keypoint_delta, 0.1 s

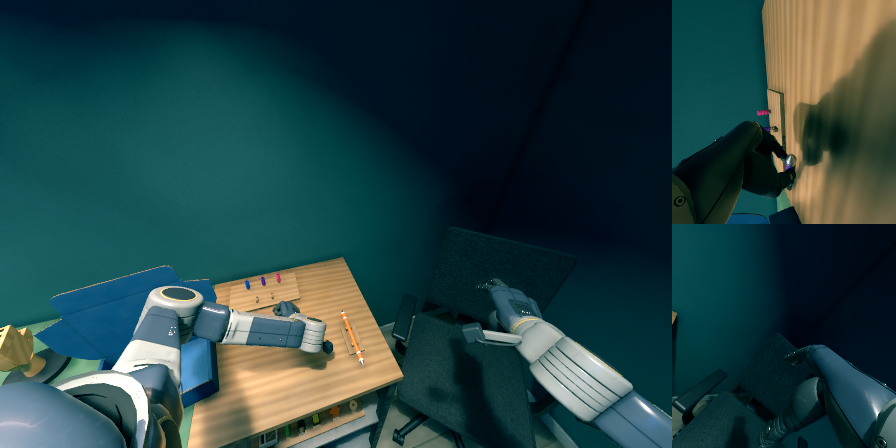R 338 449 314, 13 91 40, 27 -42 86, 96, tips 15 -12 123, 23 106 124, 6 106 125, -10 40 66, -21 39 60. L -198 684 434, -75 66 4, -8 -3 -100, 2, tips 16 -35 124, 16 -58 125, 7 -45 63, -10 -42 56, -22 -42 51. Base. Head 18 33. Camera 1505, 0 55 84, 100 0 0

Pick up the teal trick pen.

R500500500t500500500i499500500r500500500l500500500 L518501472501500510501499501t500490497i501510497m500500500r500500500l501501501 B500500500
